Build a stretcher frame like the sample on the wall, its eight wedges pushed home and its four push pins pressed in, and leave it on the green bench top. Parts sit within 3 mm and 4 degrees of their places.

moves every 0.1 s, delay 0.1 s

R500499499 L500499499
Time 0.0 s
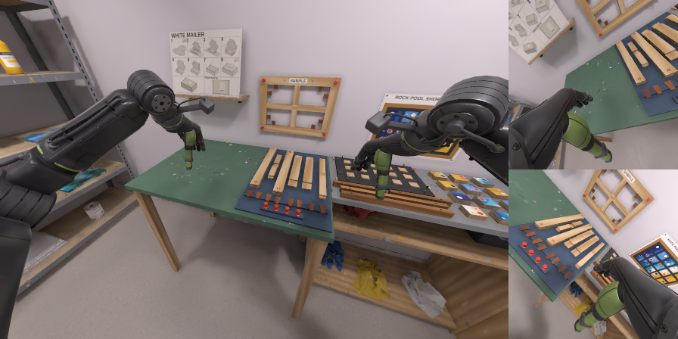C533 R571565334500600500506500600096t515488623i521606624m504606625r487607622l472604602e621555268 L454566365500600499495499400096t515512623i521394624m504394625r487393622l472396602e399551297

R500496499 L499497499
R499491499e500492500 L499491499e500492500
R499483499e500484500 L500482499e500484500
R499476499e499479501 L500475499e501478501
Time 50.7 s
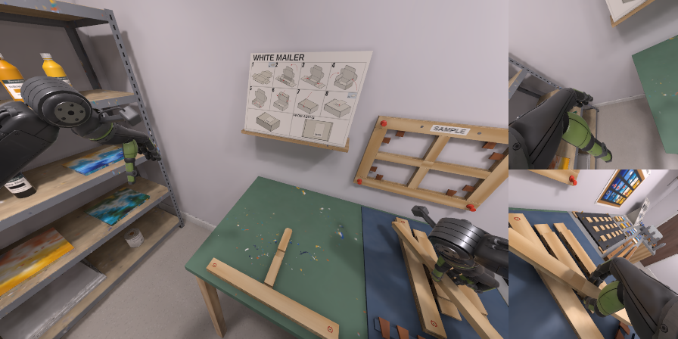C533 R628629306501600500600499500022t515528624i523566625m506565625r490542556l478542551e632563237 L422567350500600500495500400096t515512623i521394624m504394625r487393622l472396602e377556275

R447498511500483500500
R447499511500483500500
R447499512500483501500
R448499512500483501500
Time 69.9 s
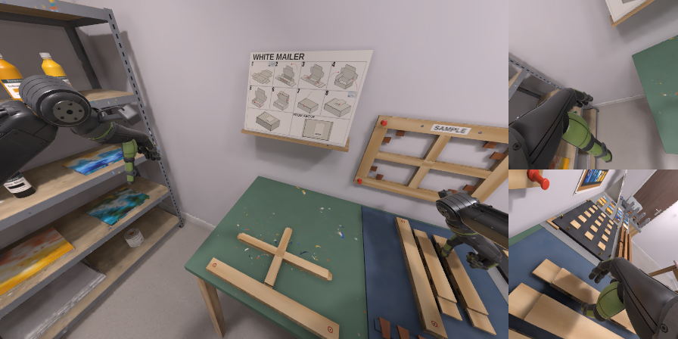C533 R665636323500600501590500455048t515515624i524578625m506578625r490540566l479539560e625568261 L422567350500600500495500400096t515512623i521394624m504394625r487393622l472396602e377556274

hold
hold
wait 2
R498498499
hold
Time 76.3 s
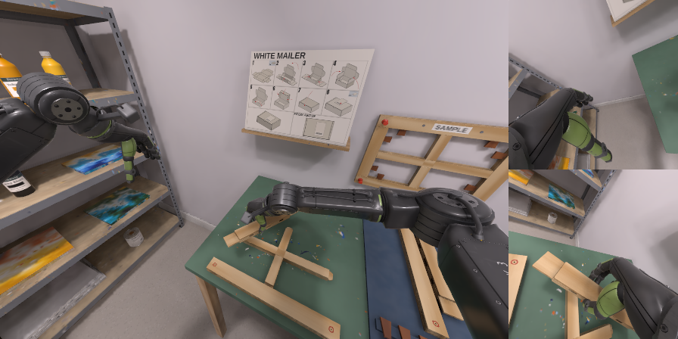C533 R500624348501600500444501583034t515522624i524572625m506572625r490542556l478542551e584563300 L422566349500600500495500400096t515512623i521394624m504394625r487393622l472396602e377555275

R455499506500479501500e461504510
R458501505500480501500e461507508
R461502504501482501500
R469508503501485500500
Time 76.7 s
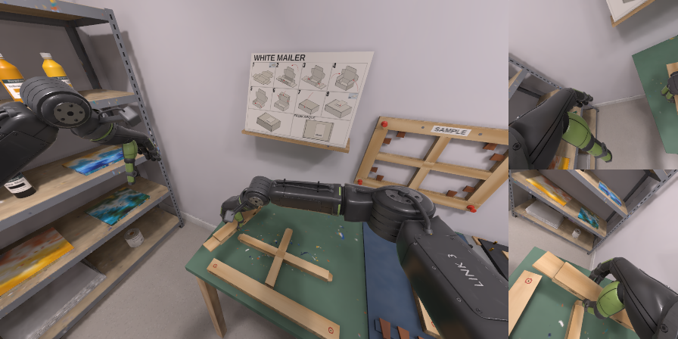C533 R479625351500600500420500560034t515522624i524572625m506572625r490542556l478542551e567565305 L423568349500600500495500400096t515512623i521394624m504394625r487393622l472396602e377556274

R477513502501488500500
R488517501501493501500
R497518500
R501517499
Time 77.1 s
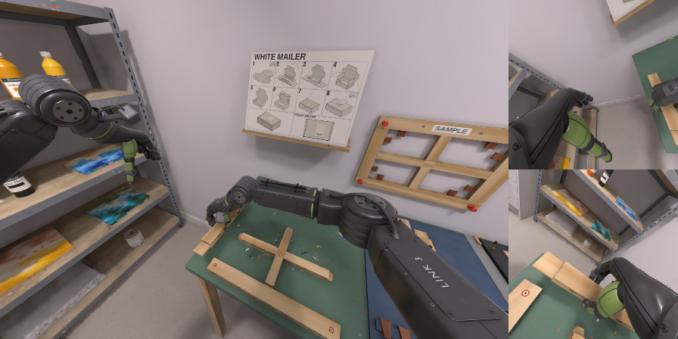C533 R469631353500600501411500545034t515522624i524572625m506572625r490542556l478542551e556572305 L423567349500600500495500400096t515512623i521394624m504394625r487393622l472396602e378556274

R501515498
R501509498
hold
hold
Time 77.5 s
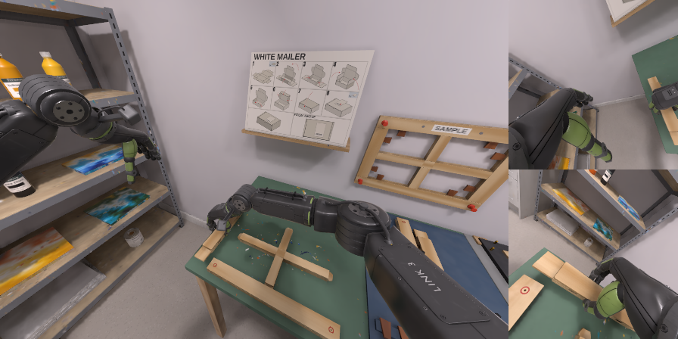C533 R468638353500600501411499545034t515522624i524572625m506572625r490542556l478542551e555576305 L423567349500600500495500400096t515512623i521394624m504394625r487393622l472396602e378556274

hold
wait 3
R502498499
hold
R502498499
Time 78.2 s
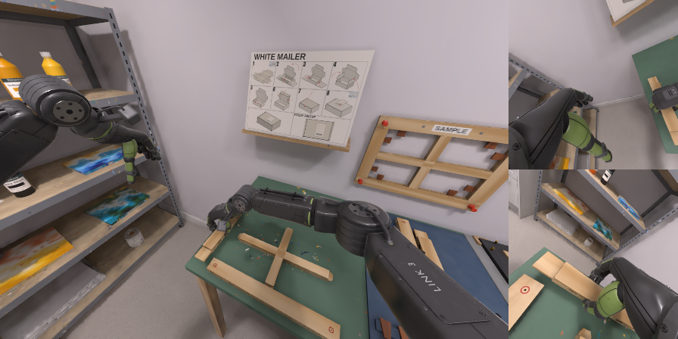C533 R469638353500600501411499545034t515522624i524572625m506572625r490542556l478542551e555576305 L423567349500600500495500400096t515512623i521394624m504394625r487393622l472396602e378556274

hold
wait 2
R502500499
R503502499
R503504499
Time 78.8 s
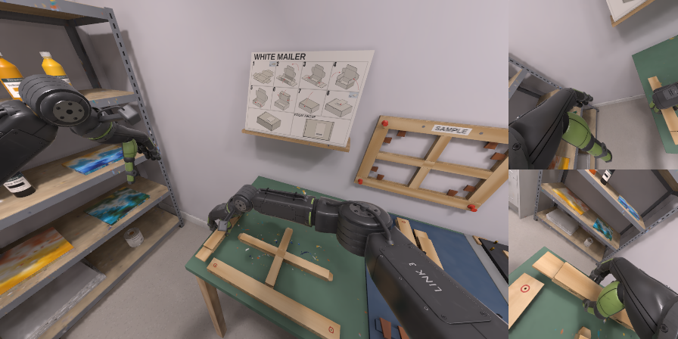C533 R469638353500600501411499545034t515522624i524572625m506572625r490542556l478542551e556576305 L423567349500600500495500400096t515512623i521394624m504394625r487393622l472396602e378556274

R502504499
R501504499
R500503499
R500503499
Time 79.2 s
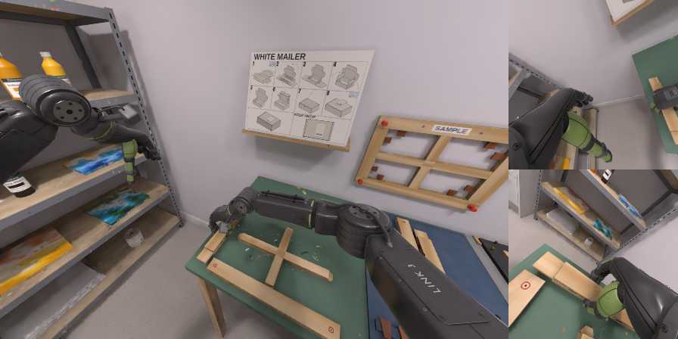C533 R470640353500600501411499545034t515522624i524572625m506572625r490542556l478542551e556577304 L423567349500600500495500400096t515512623i521394624m504394625r487393622l472396602e378556274

R501503499
R501504499
R501504499
R501504498
